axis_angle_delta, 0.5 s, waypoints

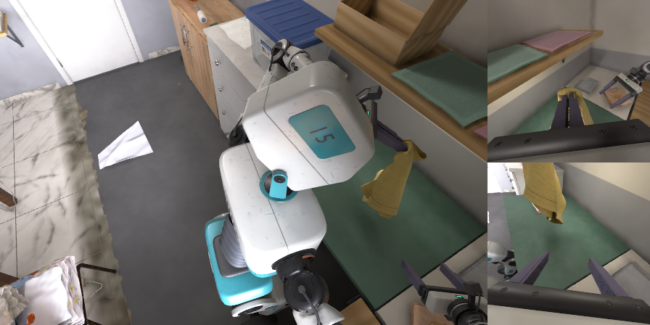R 452 -265 597, 31 70 -64, 92 -40 0, 100. L 426 1 870, 72 -48 -50, -55 -83 0, 3. Base. Camera -99 -321 1452, 14 57 -81, 96 -29 -4

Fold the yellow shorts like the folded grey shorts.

right position: 0.0 0.0 0.0
left position: 0.0 0.0 0.0; rotation: 0.21 -0.49 0.85 0.1; gripper: 0.0
base: 0.0 0.0 0.0
